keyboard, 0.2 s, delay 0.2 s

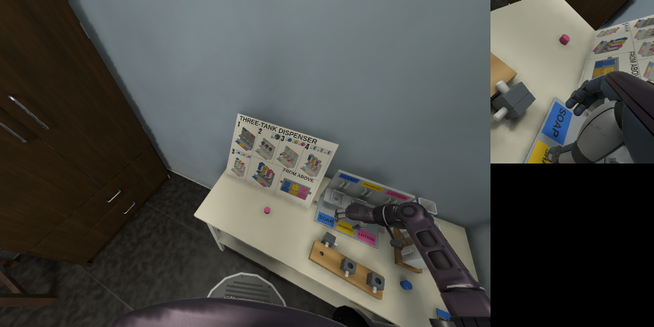R 369 642 222, -2 100 1, -85 -2 53, 47, tips 12 9 105, 20 69 105, 5 69 106, -8 34 56, -18 33 50. Base. Head 7 52. Camera 731, 0 79 61, 100 0 0

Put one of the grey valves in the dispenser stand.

> a16 s14 k7 e2 j4
